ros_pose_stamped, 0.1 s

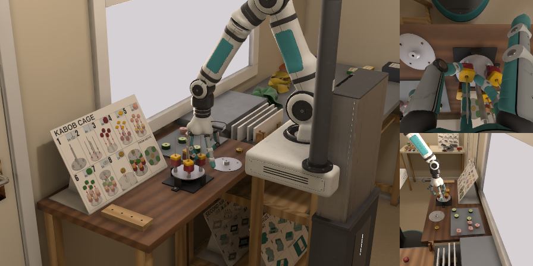R 430 49 969, 1 1 -100, 81 59 2, 32, tips 0 -24 147, 106 -34 136, 14 19 147, -15 20 147, -108 -35 133. Base. Camera -640 1687 1918, 50 -76 -41, -84 -55 0
pose: {position: {x: 0.4304, y: 0.0494, z: 0.9687}, orientation: {x: 0.451, y: 0.892, z: 0.008, w: 0.003}}
gripper: {position: 0.0322}
thumb: {thumb_x: 0.0000, thumb_y: -0.0240, thumb_z: 0.1469}
index: {index_x: 0.1057, index_y: -0.0338, index_z: 0.1357}
middle: {middle_x: 0.0139, middle_y: 0.0193, middle_z: 0.1471}
ring: {ring_x: -0.0147, ring_y: 0.0195, ring_z: 0.1470}
little: {little_x: -0.1083, little_y: -0.0354, little_z: 0.1333}
base: {forward: 0.0000, left: 0.0000, turn_left: 0.000}

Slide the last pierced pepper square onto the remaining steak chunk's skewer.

pose: {position: {x: 0.4308, y: 0.0495, z: 0.9687}, orientation: {x: 0.451, y: 0.893, z: 0.009, w: 0.004}}
gripper: {position: 0.0338}
thumb: {thumb_x: 0.0000, thumb_y: -0.0237, thumb_z: 0.1468}
index: {index_x: 0.1060, index_y: -0.0340, index_z: 0.1361}
middle: {middle_x: 0.0141, middle_y: 0.0202, middle_z: 0.1470}
ring: {ring_x: -0.0149, ring_y: 0.0204, ring_z: 0.1469}
little: {little_x: -0.1089, little_y: -0.0354, little_z: 0.1331}
